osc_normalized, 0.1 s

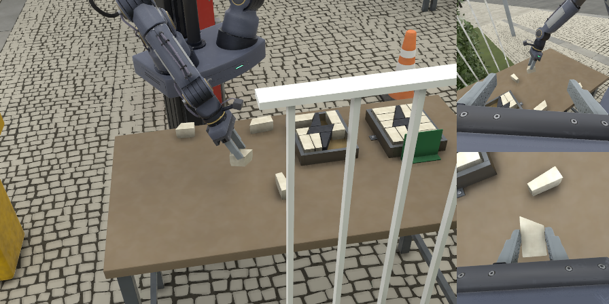R 596 -264 121, 35 32 -88, 69 -73 1, 37. L 318 142 433, 48 -83 -28, -88 -43 -22, 110. Base. Camera 1581 -965 1052, -66 44 -61, 60 80 -7

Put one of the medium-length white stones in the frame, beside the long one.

[-0.021, 0.145, 0.000, 0.006, 0.002, 0.030, 0.51, 0.000, 0.000, 0.000, 0.000, 0.000, 0.000, -1.00, 0.000, 0.000, 0.000]
